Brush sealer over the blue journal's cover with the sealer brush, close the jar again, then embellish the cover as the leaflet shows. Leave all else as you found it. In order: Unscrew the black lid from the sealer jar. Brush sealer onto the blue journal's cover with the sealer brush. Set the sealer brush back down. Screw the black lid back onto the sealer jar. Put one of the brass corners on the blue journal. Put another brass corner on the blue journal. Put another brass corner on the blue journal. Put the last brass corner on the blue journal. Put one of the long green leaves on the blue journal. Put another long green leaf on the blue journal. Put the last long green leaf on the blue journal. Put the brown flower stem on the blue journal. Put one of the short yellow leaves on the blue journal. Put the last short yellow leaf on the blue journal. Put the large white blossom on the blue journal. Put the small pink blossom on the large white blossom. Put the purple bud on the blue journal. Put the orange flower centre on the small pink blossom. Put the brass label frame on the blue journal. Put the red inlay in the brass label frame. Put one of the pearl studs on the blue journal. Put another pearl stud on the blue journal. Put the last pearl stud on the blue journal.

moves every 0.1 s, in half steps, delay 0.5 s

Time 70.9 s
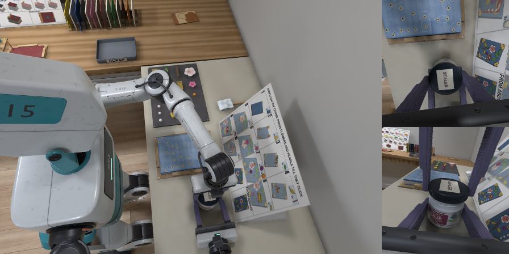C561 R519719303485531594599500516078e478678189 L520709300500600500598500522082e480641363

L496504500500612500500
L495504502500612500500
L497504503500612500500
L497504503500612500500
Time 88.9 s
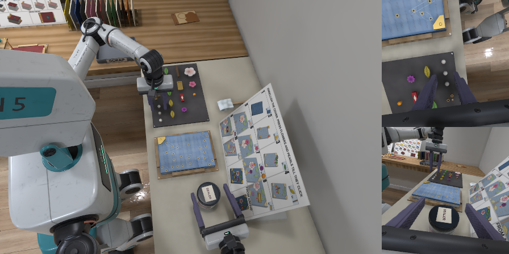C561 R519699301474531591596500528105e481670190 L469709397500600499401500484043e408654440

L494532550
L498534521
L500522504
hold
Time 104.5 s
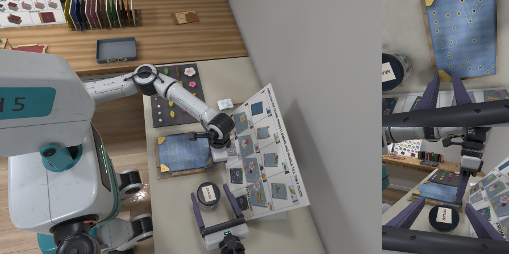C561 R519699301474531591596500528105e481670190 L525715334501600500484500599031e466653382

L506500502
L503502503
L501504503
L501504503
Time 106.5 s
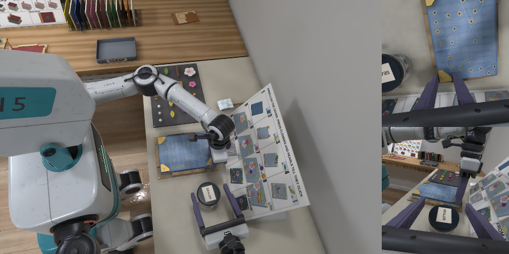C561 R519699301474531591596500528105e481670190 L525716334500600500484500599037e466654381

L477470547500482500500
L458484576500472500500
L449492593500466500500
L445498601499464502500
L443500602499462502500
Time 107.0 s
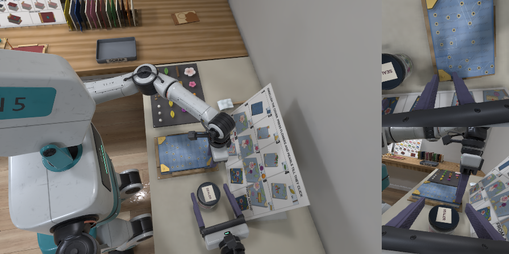C561 R519699301474530591596500528105e481670190 L523711337500600500480500598037e466652382

L442502603499460502500
L442500603501460503500
L444500604501462503500
L444502604501462503500e421500566
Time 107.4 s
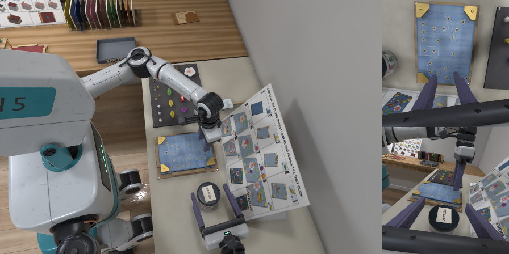C561 R519699301474530591596500528105e481670190 L513709357501600500455500589043e457650403

L444502604499460502500e417500560
L443498602499460502500
L443500602501462503500
L445500602502462501500
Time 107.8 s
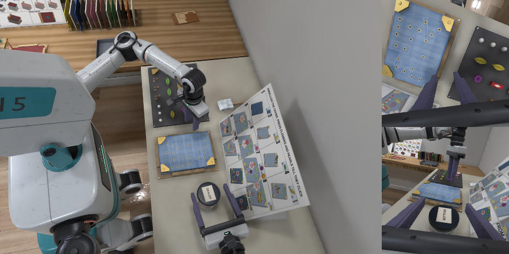C561 R519699301474530591596500528105e481670190 L500709380501600500431500572043e442651422

L445500602502462501500
L445500602499462502500
L445500602499462502500
L444500604502462501500e429506513
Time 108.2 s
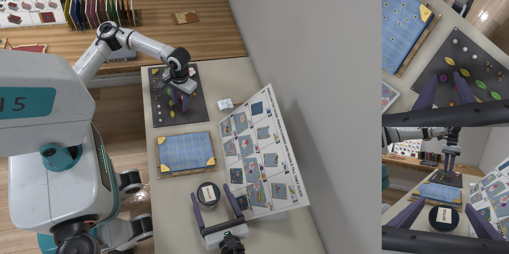C561 R519699301474530591596500528105e481670190 L489710400500600500414501552043e423652434

L445500602502462501500
L445500602502462501500
L447504597502464501500
L453514582502468501500
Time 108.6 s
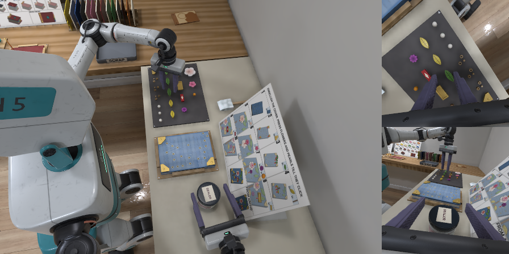C561 R519699301474530591596500528105e481670190 L477710423500600499403500525043e405656440

L465524561502476501500
L481532533502488501500
L494532513500496500500
L498518504
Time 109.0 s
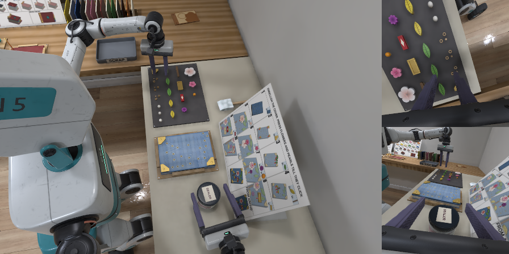C561 R519699301474531591596500528105e481671190 L464710447501600500400501493043e392659442

hold
hold
L501500498
hold
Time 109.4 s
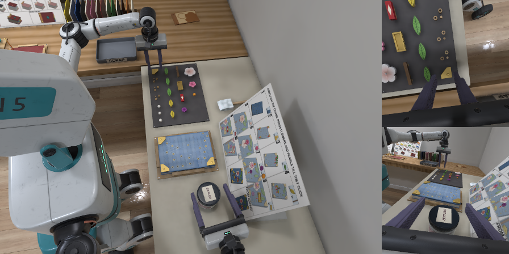C561 R519699301474531591596500528105e481671190 L460717454500600500401500485043e387661442

hold
L501502498
hold
hold
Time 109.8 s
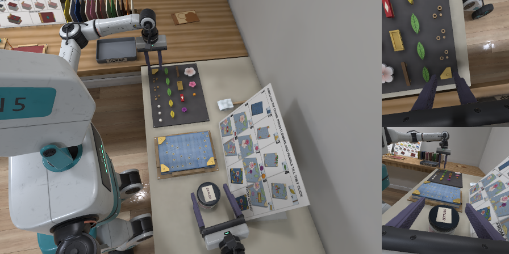C561 R519699301474531591596500528105e481671190 L460717454500600500401500485043e387661442

hold
L498508499
L496514498500498500500
L498518499
L500516500500500500483
hold
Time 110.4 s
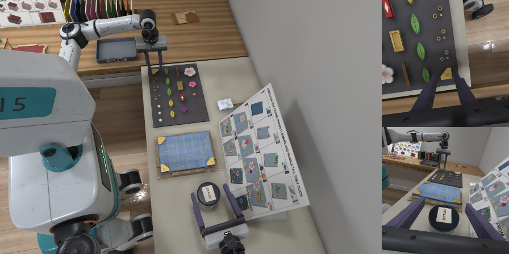C561 R519699301474531591596500528105e481671190 L460717453500600500401500485043e387661442

hold
hold
L500500500
hold
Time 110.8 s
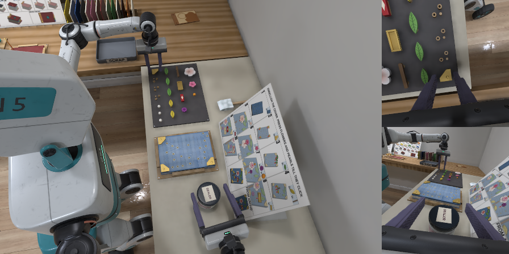C561 R519699301474531591596500528105e481671190 L460720453500600500401500484043e386662442

L500496500500500500493
L501476498500500500504
L502456494500502500500
L514450478500510500500
L529458458500522500500
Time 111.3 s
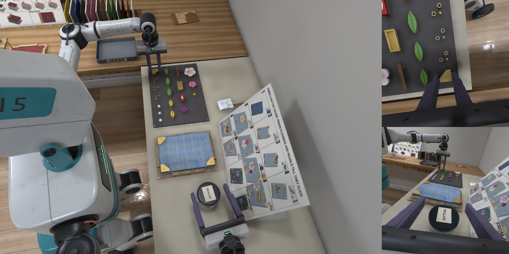C561 R519699301474531591596500528105e481671190 L460720453500600500401500484031e386662442

L549474432502536501500e546476498
L561492411500544500500
L566500402500548500500
L567502400497550501500
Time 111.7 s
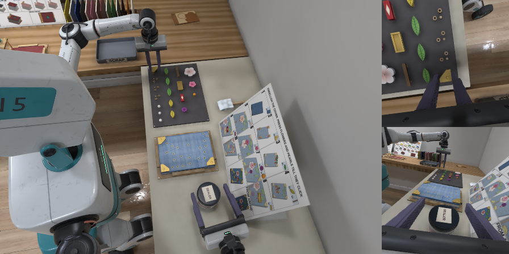C561 R519699301474531591596500528105e481671190 L461713451501600500401501487031e388661442

L567500400498550499500
L566500402498548499500
L566500402500548500500e582482472
L566500402500548500500
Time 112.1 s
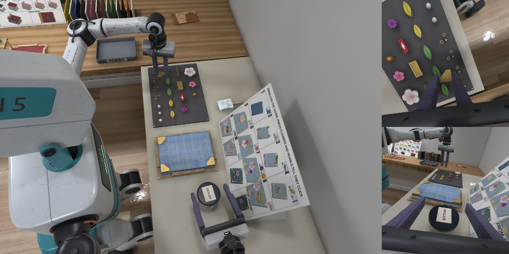C561 R519699301474531591596500528105e481671190 L475710431500600501403500523031e400657441

L566500402499550497500
L567500400499550497500
L566500402498548499500
L566500402500548500500
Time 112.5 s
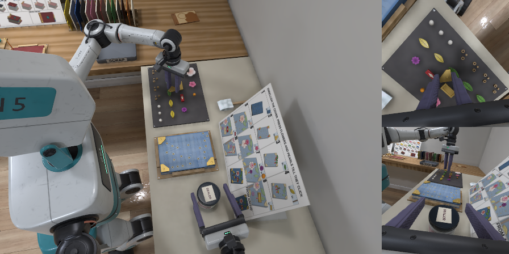C561 R519699301474531591596500528105e481670190 L488710411499600500416499554031e418653436

L566500402499550497500
L566500404499548497500e573492423
L558502416501542498500
L547506431501534498500
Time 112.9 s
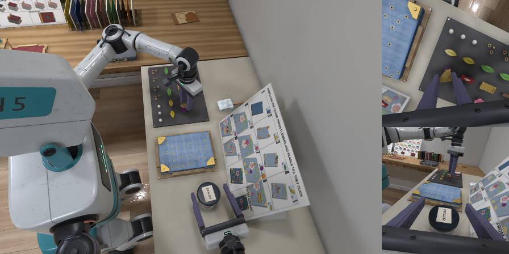C561 R519699301474531591596500528105e481670190 L502710390499600500441499581031e438652425

L529520458499522497500
L514528482499510497500
L504520495
hold
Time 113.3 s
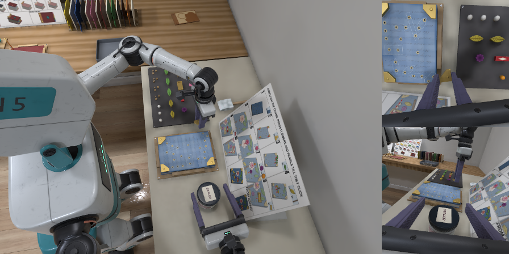C561 R519699301474531591596500528105e481670190 L516710369499600501474499596031e454651409

L500500500
hold
hold
hold
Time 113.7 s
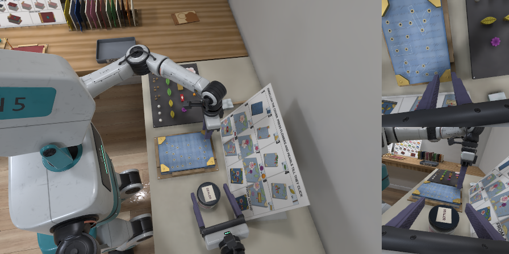C561 R519699301474531591596500528105e481670190 L520714363500600500484500599031e457653404

hold
L499498502
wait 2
L500500500
hold
L500504500
L498508499
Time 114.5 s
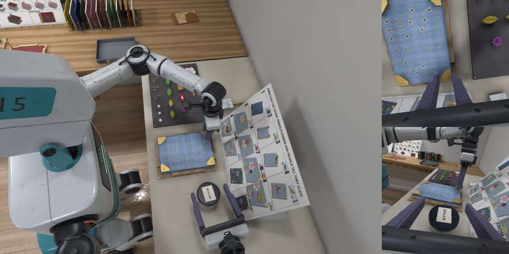C561 R519699301474531591596500528105e481670190 L520714363500600500484500599031e457653404

L498512499
L500512500
L500510500
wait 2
L500504500500500500514
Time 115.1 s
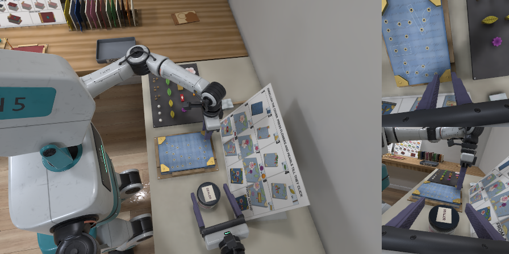C561 R519699301474531591596500528105e481670190 L520715363500600500484500599031e457654404

L500504500500500500506
hold
hold
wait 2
L499488502
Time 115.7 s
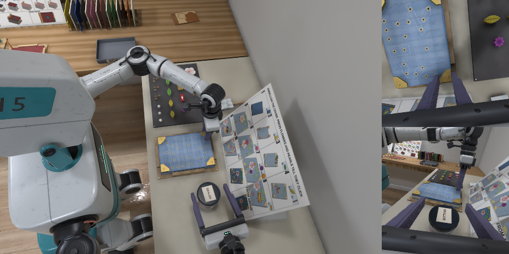C561 R519699301474531591596500528105e481670190 L520717363500600500484500599031e457654404

L499466502
L488458519500486500492
L468470545500464500500
L449486572500444500500
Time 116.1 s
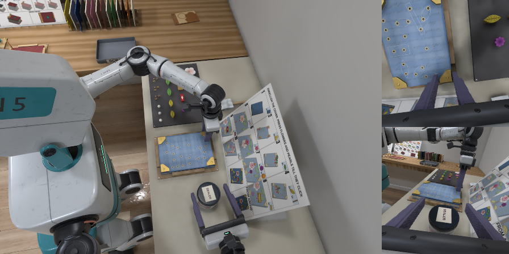C561 R519699301474531591596500528105e481670190 L520717363500600500484500599037e457655404

L438494588500432500500
L433498595499426502500
L432500597499424502500
L432500597499424502500e414498563
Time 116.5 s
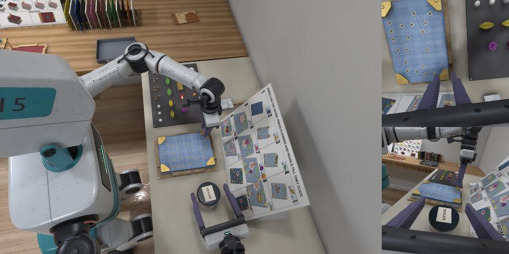C561 R519699301474530591596500528105e481670190 L517710368500600500471500596029e454651408

L432500597499424502500e413498554
L432500597499426502500
L433502595501426503500
L438506587501432503500
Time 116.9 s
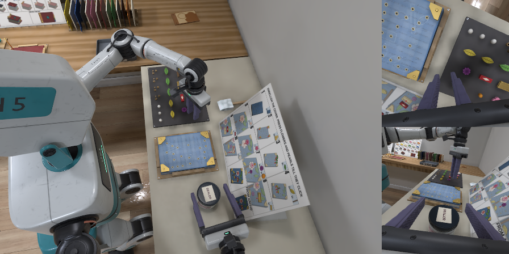C561 R519699301474530591596500528105e481670190 L502710388501600500426500567029e438652425

L447514571499444502500
L463524549500462500500
L483534525502482501500
L495530507501494503500
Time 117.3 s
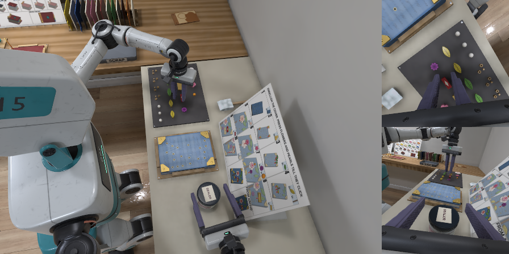C561 R519699301474531591596500528105e481670190 L488710410501600500401501516029e418653436

L500516500
hold
hold
L500508500
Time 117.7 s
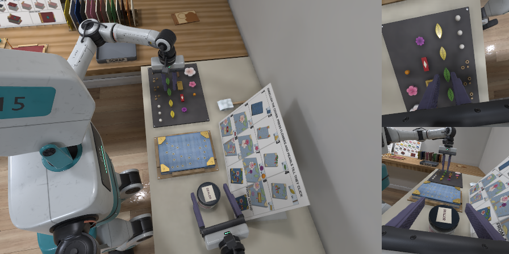C561 R519699301474531591596500528105e481670190 L479715421500600500401500485029e407656440

L497516501501498498500
L497518501
L498514499500500500483
hold
L500502500
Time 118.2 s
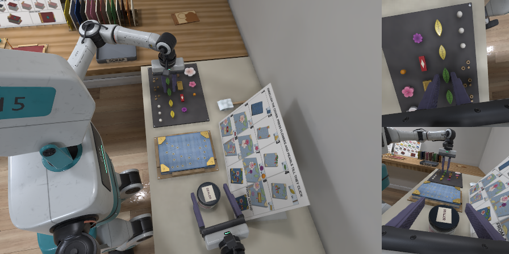C561 R519699301474531591596500528105e481670190 L479717421500600500401500485029e407657440

hold
hold
hold
L500496500
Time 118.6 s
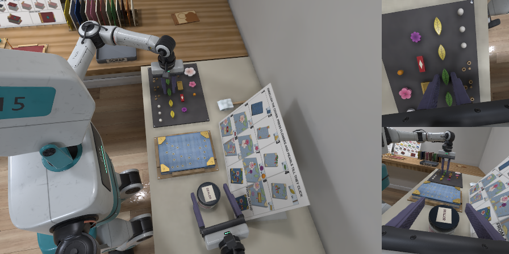C561 R519699301474531591596500528105e481670190 L479720421500600500401500484029e407658440

L501478498500498500494
L502456494e509478495
L513450475500494500500
L525456452500488500500
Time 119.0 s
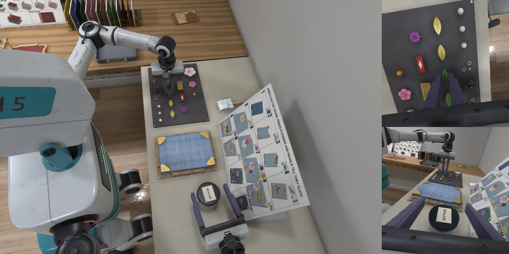C561 R519699301474531591596500528105e481670190 L479720421500600500401500484017e407658440

L537476425500482500500
L548492403500476500500
L552500394500474500500
L553500392498474499500e582482457
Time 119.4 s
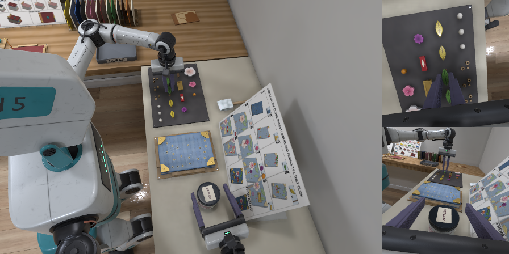C561 R519699301474531591596500528105e481670190 L481712417500600500402500480017e409655439

L553502392498474499500e579476449
L554500395498474499500e579484443
L554500395498474499500e575486437
L552500394498474499500e574490430
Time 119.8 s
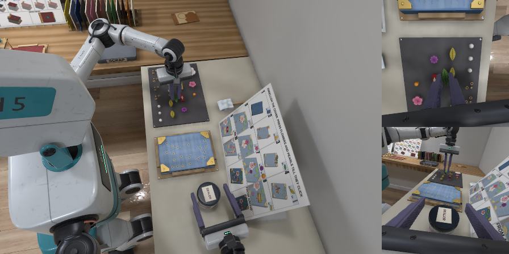C561 R519699301474531591596500528105e481670190 L491710396499600501407500463017e424651433

L552500394501474498500e568490423
L552502396501474498500
L547504407499478497500
L541508422499482497500
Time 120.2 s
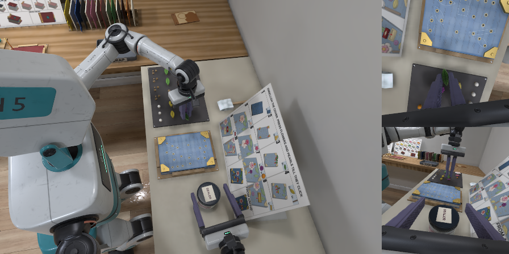C561 R519699301474531591596500528105e481670190 L503710373499600500416499445017e442647420

L525518452499488497500
L511528479
L505520493498498499500
hold
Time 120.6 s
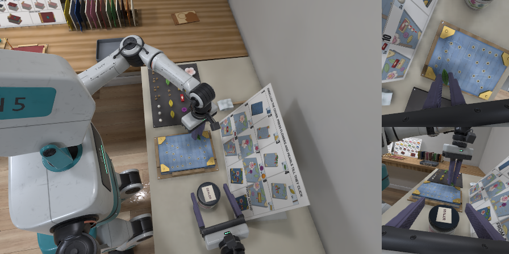C561 R519699301474531591596500528105e481670190 L512710353499600500426500432017e456645402

hold
hold
L499506502
L499512502
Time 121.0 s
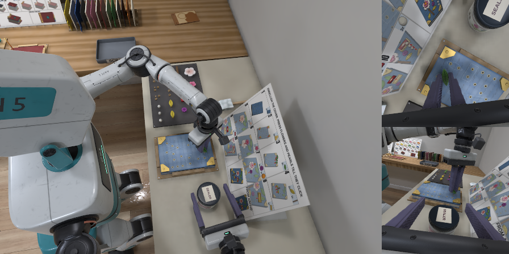C561 R519699301474531591596500528105e481670190 L516714346500600500431500428017e460648396

L499514502
L499512502
hold
hold
L500500500
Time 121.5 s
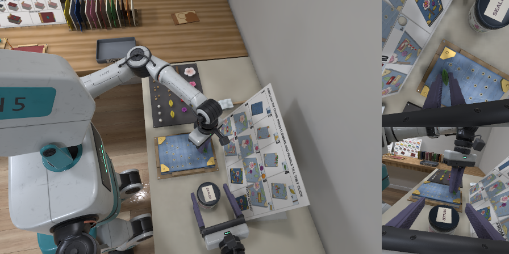C561 R519699301474531591596500528105e481670190 L516715346500600500431500428017e460648396

hold
hold
hold
L500500500500500500515
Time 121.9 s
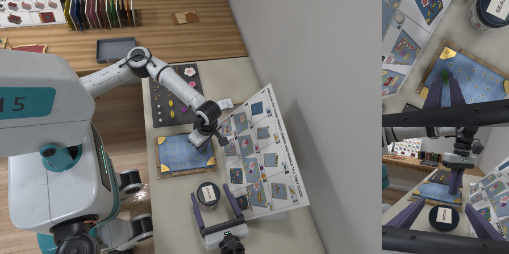C561 R519699301474531591596500528105e481670190 L516717346500600500431500428017e460649397

L500500500500500500506
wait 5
L499484502
L498464506500502500507
L486462533500508500500
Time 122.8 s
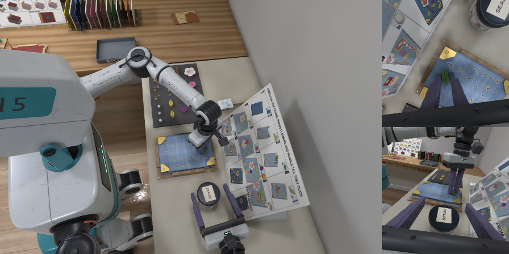C561 R519699301474531591596500528105e481670190 L516717346500600500431500428023e460649397

L470478570500514500500
L461490594500518500500
L455496605500520500500
L453500608502522501500
L452500610501522503500
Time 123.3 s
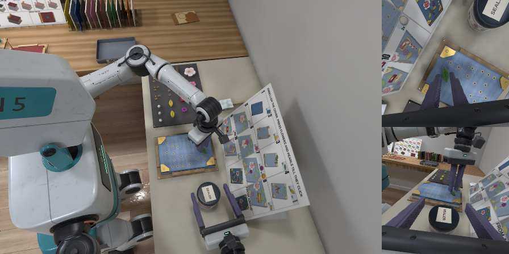C561 R519699301474530592596500528105e481670190 L514711349500600500429500430023e458646399

L453500608499522502500
L453500608500522500500e424508559
L452500610502522501500e424506550
L453500608502522501500
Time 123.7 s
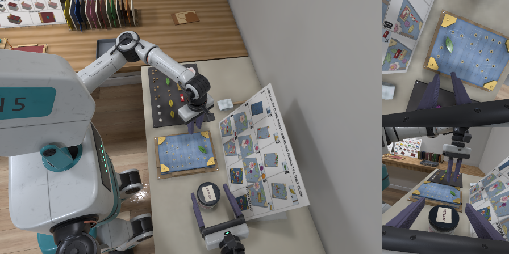C561 R519699301474530591596500528105e481670190 L504710375501600500418501443030e445647417

L453502608501522503500
L453500608501522503500
L452500610502522501500
L453500608502522501500
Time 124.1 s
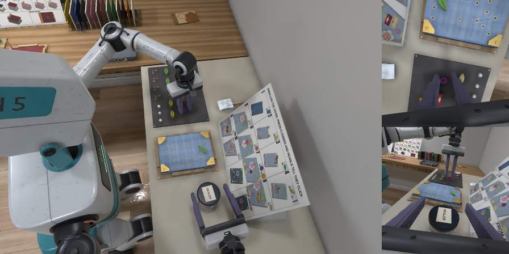C561 R519699301474530591596500528105e481670190 L495709396501600500410501456030e428649431

L458508597502520501500
L464518583502516501500e457508510
L476528555502510501500
L489534526500506500500
